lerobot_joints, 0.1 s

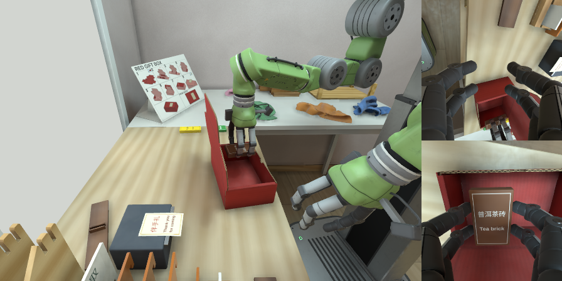R joints -15 -6 89 23 49 -134 -26, 524 -84 886, 0 -1 -100, 0 100 -1, 50, tips 18 -33 146, 18 33 146, -18 33 146, -18 -33 146. L joints 18 -23 65 88 84 -149 -128, 480 235 928, 34 -26 -90, 94 0 35, 40, tips 18 28 147, 18 -28 147, -18 -28 147, -18 28 146. Torso joints 659. Base. Camera 718 470 1258, -15 -85 -51, -98 18 -1
{"right_j1.pos": -14.5, "right_j2.pos": -6.1, "right_j3.pos": 88.5, "right_j4.pos": 22.9, "right_j5.pos": 49.1, "right_j6.pos": -133.9, "right_j7.pos": -25.9, "right_grip.pos": 40, "right_thumb_x.pos": 18.5, "right_thumb_y.pos": -32.7, "right_thumb_z.pos": 146.3, "right_index_x.pos": 18.4, "right_index_y.pos": 33.5, "right_index_z.pos": 146.3, "right_middle_x.pos": -18.4, "right_middle_y.pos": 33.3, "right_middle_z.pos": 146.2, "right_ring_x.pos": -18.4, "right_ring_y.pos": -32.9, "right_ring_z.pos": 146.5, "left_j1.pos": 18.2, "left_j2.pos": -23.2, "left_j3.pos": 64.6, "left_j4.pos": 88.3, "left_j5.pos": 84.0, "left_j6.pos": -149.2, "left_j7.pos": -127.5, "left_grip.pos": 32, "left_thumb_x.pos": 18.0, "left_thumb_y.pos": 28.1, "left_thumb_z.pos": 146.9, "left_index_x.pos": 18.4, "left_index_y.pos": -28.2, "left_index_z.pos": 146.8, "left_middle_x.pos": -18.4, "left_middle_y.pos": -28.2, "left_middle_z.pos": 146.8, "left_ring_x.pos": -18.4, "left_ring_y.pos": 27.7, "left_ring_z.pos": 146.5, "t1.pos": 659.3, "forward.pos": 0.0, "left.pos": 0.0, "turn_left.pos": 0.0}

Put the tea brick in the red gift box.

{"right_j1.pos": -14.5, "right_j2.pos": -5.0, "right_j3.pos": 81.0, "right_j4.pos": 25.5, "right_j5.pos": 44.8, "right_j6.pos": -126.8, "right_j7.pos": -30.5, "right_grip.pos": 28, "right_thumb_x.pos": 18.5, "right_thumb_y.pos": -23.8, "right_thumb_z.pos": 144.6, "right_index_x.pos": 18.4, "right_index_y.pos": 19.6, "right_index_z.pos": 143.6, "right_middle_x.pos": -18.4, "right_middle_y.pos": 20.2, "right_middle_z.pos": 143.5, "right_ring_x.pos": -18.4, "right_ring_y.pos": -20.0, "right_ring_z.pos": 144.0, "left_j1.pos": 18.3, "left_j2.pos": -23.2, "left_j3.pos": 64.7, "left_j4.pos": 88.3, "left_j5.pos": 84.1, "left_j6.pos": -149.3, "left_j7.pos": -127.5, "left_grip.pos": 32, "left_thumb_x.pos": 18.0, "left_thumb_y.pos": 28.0, "left_thumb_z.pos": 147.0, "left_index_x.pos": 18.4, "left_index_y.pos": -27.7, "left_index_z.pos": 147.1, "left_middle_x.pos": -18.4, "left_middle_y.pos": -28.3, "left_middle_z.pos": 147.1, "left_ring_x.pos": -18.4, "left_ring_y.pos": 28.4, "left_ring_z.pos": 146.7, "t1.pos": 659.3, "forward.pos": 0.1, "left.pos": -0.1, "turn_left.pos": 0.0}
